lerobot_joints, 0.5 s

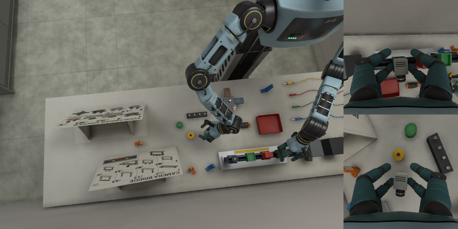R joints 43 47 -89 85 38 -80 -99, 388 -357 88, -2 -49 -87, -91 36 -19, 38, tips 19 -27 131, 19 27 131, -19 21 131, -19 -20 131. L joints 29 -3 -39 80 7 -79 128, 557 -18 245, 44 -15 -89, -6 -99 14, 38, tips 18 27 131, 19 -27 131, -19 -21 131, -19 20 130. Torso joints 930. Base. Camera 564 -563 1315, -23 3 -97, 10 99 1
{"right_j1.pos": 42.7, "right_j2.pos": 46.6, "right_j3.pos": -88.9, "right_j4.pos": 85.4, "right_j5.pos": 37.7, "right_j6.pos": -80.2, "right_j7.pos": -99.4, "right_grip.pos": 34, "right_thumb_x.pos": 18.5, "right_thumb_y.pos": -27.2, "right_thumb_z.pos": 131.0, "right_index_x.pos": 18.6, "right_index_y.pos": 26.9, "right_index_z.pos": 131.3, "right_middle_x.pos": -18.6, "right_middle_y.pos": 21.2, "right_middle_z.pos": 131.2, "right_ring_x.pos": -18.6, "right_ring_y.pos": -20.3, "right_ring_z.pos": 130.8, "left_j1.pos": 29.3, "left_j2.pos": -2.7, "left_j3.pos": -38.8, "left_j4.pos": 80.2, "left_j5.pos": 6.9, "left_j6.pos": -78.6, "left_j7.pos": 128.2, "left_grip.pos": 34, "left_thumb_x.pos": 18.3, "left_thumb_y.pos": 27.4, "left_thumb_z.pos": 130.8, "left_index_x.pos": 18.6, "left_index_y.pos": -27.1, "left_index_z.pos": 131.2, "left_middle_x.pos": -18.6, "left_middle_y.pos": -21.1, "left_middle_z.pos": 131.1, "left_ring_x.pos": -18.6, "left_ring_y.pos": 20.3, "left_ring_z.pos": 130.4, "t1.pos": 929.5, "forward.pos": 0.0, "left.pos": 0.0, "turn_left.pos": 0.0}

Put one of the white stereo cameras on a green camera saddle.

{"right_j1.pos": 42.7, "right_j2.pos": 46.6, "right_j3.pos": -88.9, "right_j4.pos": 85.5, "right_j5.pos": 37.8, "right_j6.pos": -80.2, "right_j7.pos": -99.4, "right_grip.pos": 34, "right_thumb_x.pos": 18.3, "right_thumb_y.pos": -26.9, "right_thumb_z.pos": 131.2, "right_index_x.pos": 18.6, "right_index_y.pos": 27.4, "right_index_z.pos": 132.0, "right_middle_x.pos": -18.6, "right_middle_y.pos": 3.9, "right_middle_z.pos": 125.3, "right_ring_x.pos": -18.6, "right_ring_y.pos": -4.1, "right_ring_z.pos": 125.1, "left_j1.pos": 28.9, "left_j2.pos": -2.5, "left_j3.pos": -38.8, "left_j4.pos": 80.0, "left_j5.pos": 6.8, "left_j6.pos": -78.0, "left_j7.pos": 128.1, "left_grip.pos": 35, "left_thumb_x.pos": 18.3, "left_thumb_y.pos": 27.1, "left_thumb_z.pos": 131.0, "left_index_x.pos": 18.6, "left_index_y.pos": -27.4, "left_index_z.pos": 131.2, "left_middle_x.pos": -18.6, "left_middle_y.pos": -4.0, "left_middle_z.pos": 125.0, "left_ring_x.pos": -18.6, "left_ring_y.pos": 3.8, "left_ring_z.pos": 124.7, "t1.pos": 929.5, "forward.pos": 0.0, "left.pos": 0.2, "turn_left.pos": 0.0}
